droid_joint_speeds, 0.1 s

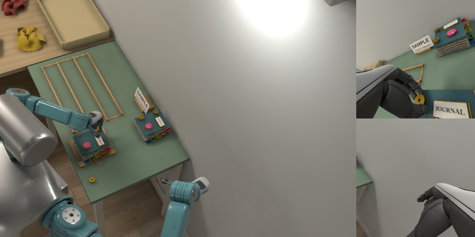R joints 74 83 -51 115 -107 77 -144, 467 -413 335, 0 0 -100, 100 -9 0, 72, tips 15 -12 123, 16 106 124, 6 44 74. L joints 48 34 -67 114 14 -98 88, 468 165 88, 1 0 -100, -91 -42 -1, 19, tips 14 -28 125, 24 -61 126, 6 -63 126. Torso joints 332. Base. Camera -103 -664 1665, 47 33 -82, 70 -70 12

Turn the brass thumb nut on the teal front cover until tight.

[0.00, 0.00, 0.00, 0.01, 0.00, 0.01, 0.01, 0.26, 0.000, 0.000, 0.000, 0.000, 0.000, 0.000, 0.000, 0.000, 0.000, 0.02, -0.03, 0.01, -0.04, 0.04, -0.04, -0.02, 0.96, 0.002, -0.055, -0.019, 0.003, 0.028, -0.007, 0.000, 0.026, -0.008, 0.000, 0.000, 0.000, 0.00]
